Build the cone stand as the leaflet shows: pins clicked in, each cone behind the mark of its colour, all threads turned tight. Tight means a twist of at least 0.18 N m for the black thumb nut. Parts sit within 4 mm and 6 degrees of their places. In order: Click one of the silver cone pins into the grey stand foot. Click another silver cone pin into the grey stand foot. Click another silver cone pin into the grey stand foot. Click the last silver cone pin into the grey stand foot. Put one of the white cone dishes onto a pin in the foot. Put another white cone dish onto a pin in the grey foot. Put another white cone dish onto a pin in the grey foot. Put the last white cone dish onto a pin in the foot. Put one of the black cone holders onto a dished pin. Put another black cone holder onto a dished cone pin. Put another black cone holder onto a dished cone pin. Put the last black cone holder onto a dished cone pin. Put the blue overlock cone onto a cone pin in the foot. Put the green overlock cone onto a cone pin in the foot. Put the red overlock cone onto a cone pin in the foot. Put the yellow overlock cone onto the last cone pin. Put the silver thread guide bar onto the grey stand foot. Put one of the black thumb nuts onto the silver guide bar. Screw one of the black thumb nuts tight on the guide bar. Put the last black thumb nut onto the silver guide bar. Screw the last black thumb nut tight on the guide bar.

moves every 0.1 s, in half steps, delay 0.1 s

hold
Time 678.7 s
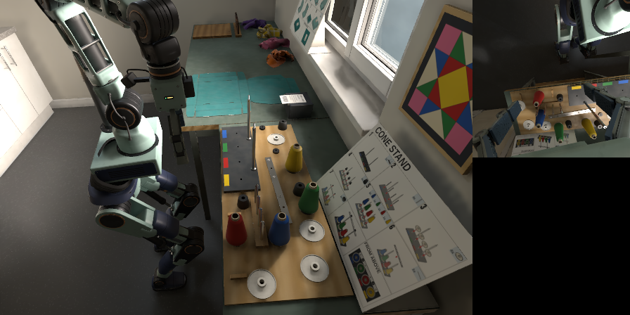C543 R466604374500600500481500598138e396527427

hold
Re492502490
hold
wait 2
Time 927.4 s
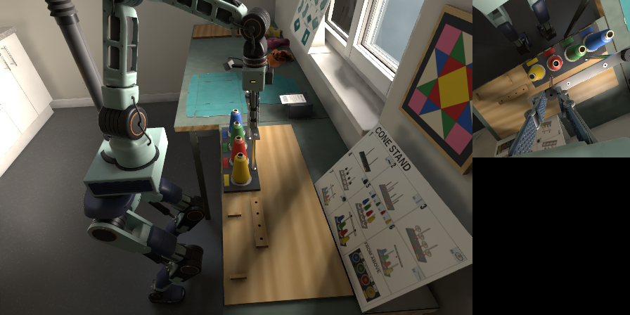C543 R514621424500600500527500596026e430531444

R498498499500578500500
R498498499500550500500
R498498499500538500500
R498498499500536500500
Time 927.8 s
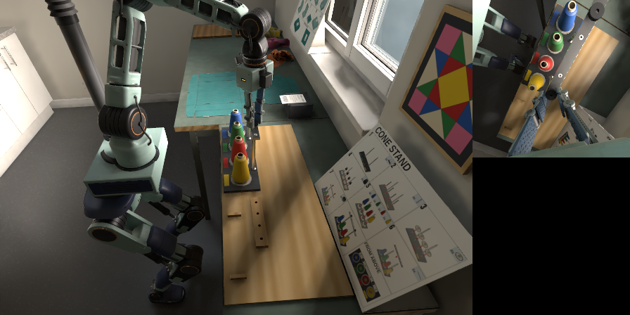C543 R514621424500600500572500569026e432536455

R498498499500536500500
R498498499500540500500
R499498497500568500500e517530545
R499498497500596500500
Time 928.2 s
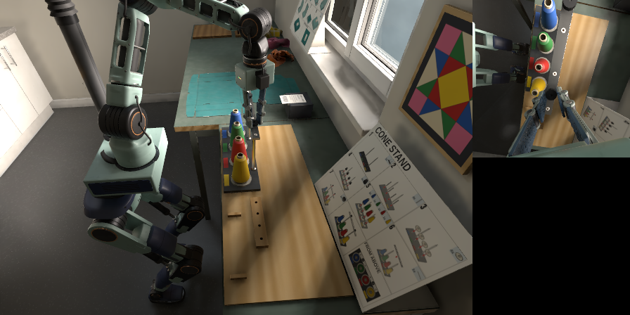C543 R514621424500600500590500543026e434539460

R499498497498608499500
R499498497498610499500
R499498497498608499500e532556552
R499498497498608499500
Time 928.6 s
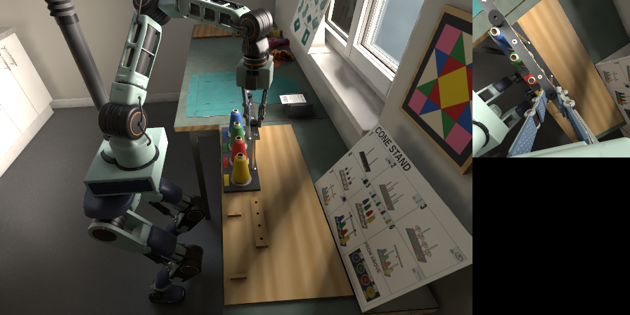C543 R514621424500600500593500464026e440548472

R499498497498610499500
R499498497498612499500
R499498497498610499500e535560531
R500498496498604499500
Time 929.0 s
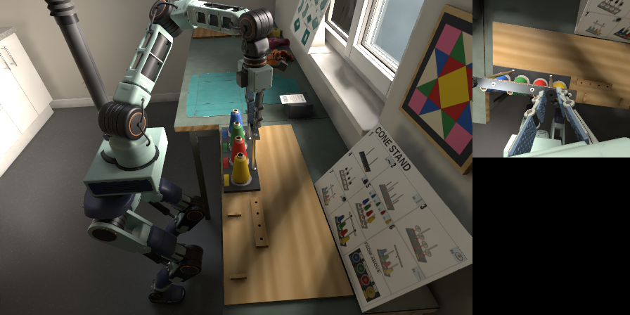C543 R513621424500600500535500406026e446560481

R500498496498562499500
R500498496498522499500
hold
hold
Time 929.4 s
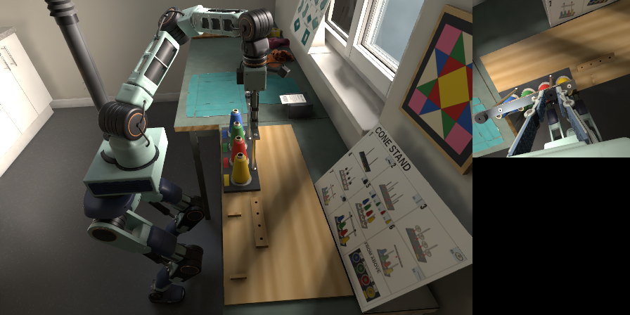C543 R513621424500600500497500400026e451568484

R500500500500500500500
hold
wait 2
R499498497498452499510
R500498496498406499508
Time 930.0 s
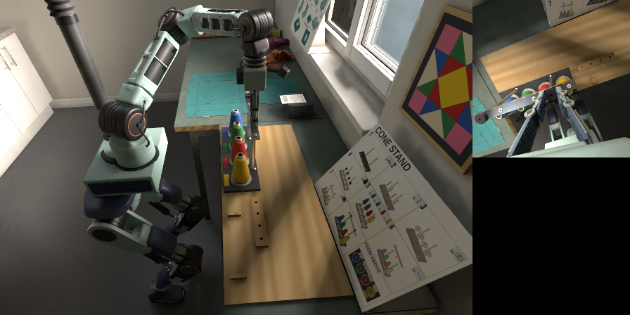C543 R513621424500600500501500400026e451568484

R499498497499392502500
R500500500499392502500e471450471
R501500503500394500500
R500500500500392500500
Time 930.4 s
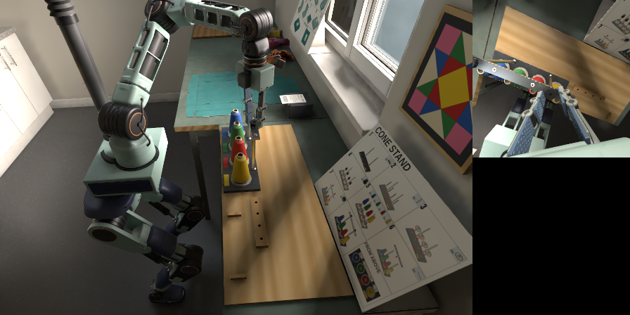C543 R513621423500600499574500432034e444557478

R500498500499390502500
R500498500499390502500e472452453
R500500500500392500500
R500500500500392500500
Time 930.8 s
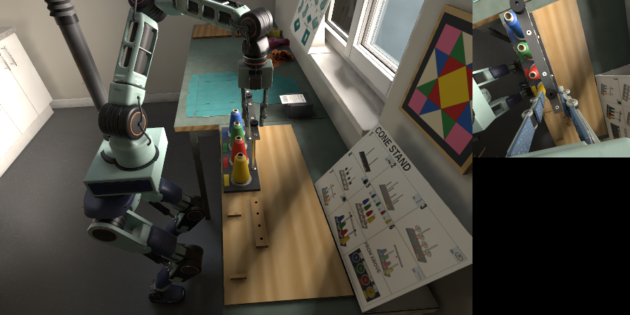C543 R514621423500600499600500509034e438545469

R500500500500392500500
R500500500500392500500e481462439
R500500500499394502500
R499500502499392502500
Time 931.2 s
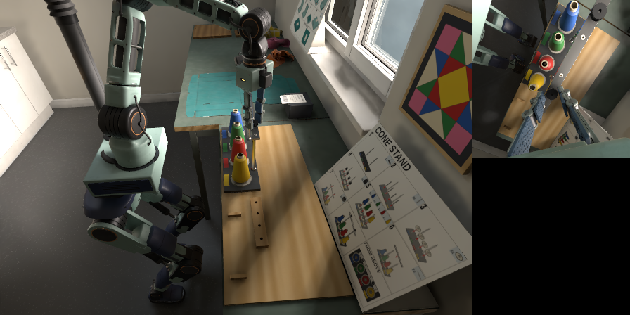C543 R513621423500600500561500579034e433536455

R500498500500390500500
R500498500500392500500e491480441
R500500500500392500500
R500502500500394500500
